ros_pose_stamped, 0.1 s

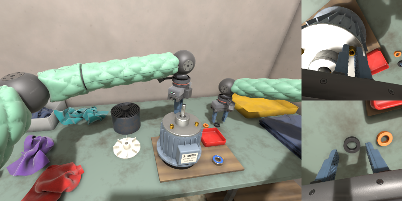R 640 -645 44, 0 0 -100, 22 98 0, 52. L 600 -339 209, 0 0 -100, 52 -85 0, 12. Camera 146 -41 568, 81 -31 -50, -36 -93 0
right_pose: {position: {x: 0.6399, y: -0.6449, z: 0.0443}, orientation: {x: 0.110, y: 0.994, z: 0.000, w: 0.002}}
right_gripper: {position: 0.0516}
left_pose: {position: {x: 0.6003, y: -0.3386, z: 0.2090}, orientation: {x: -0.963, y: -0.269, z: 0.003, w: 0.000}}
left_gripper: {position: 0.0120}

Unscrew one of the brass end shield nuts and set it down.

right_pose: {position: {x: 0.6397, y: -0.6450, z: 0.0441}, orientation: {x: 0.110, y: 0.994, z: -0.001, w: 0.002}}
left_pose: {position: {x: 0.6007, y: -0.3385, z: 0.2091}, orientation: {x: -0.870, y: -0.493, z: -0.001, w: 0.001}}
left_gripper: {position: 0.0000}
